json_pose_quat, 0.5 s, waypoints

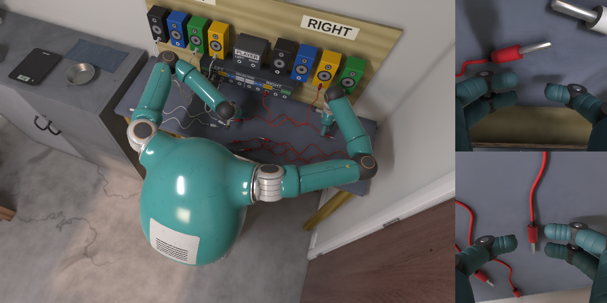R 495 -408 895, -2 -19 -98, 98 -18 2, 27, tips 0 -23 129, 12 21 131, -12 21 131. L 451 16 884, 58 3 -81, -4 100 1, 26, tips 0 22 129, 12 -21 130, -12 -21 131. Base. Camera -293 -224 1978, 43 16 -89, 36 -93 1
{"right": {"position": [0.495, -0.408, 0.895], "rotation": [0.067, 0.766, 0.635, -0.067], "gripper": 0.027, "thumb": [0.000, -0.023, 0.129], "index": [0.012, 0.021, 0.131], "middle": [-0.012, 0.021, 0.131]}, "left": {"position": [0.451, 0.016, 0.884], "rotation": [0.307, -0.017, 0.951, 0.009], "gripper": 0.026, "thumb": [0.000, 0.022, 0.129], "index": [0.012, -0.021, 0.130], "middle": [-0.012, -0.021, 0.131]}, "base": [0.000, 0.000, 0.000]}

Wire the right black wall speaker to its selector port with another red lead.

{"right": {"position": [0.494, -0.408, 0.894], "thumb": [0.000, -0.022, 0.129], "index": [0.012, 0.021, 0.130]}, "left": {"position": [0.434, 0.004, 0.924], "rotation": [0.207, -0.276, 0.936, 0.062], "index": [0.012, -0.022, 0.130]}}
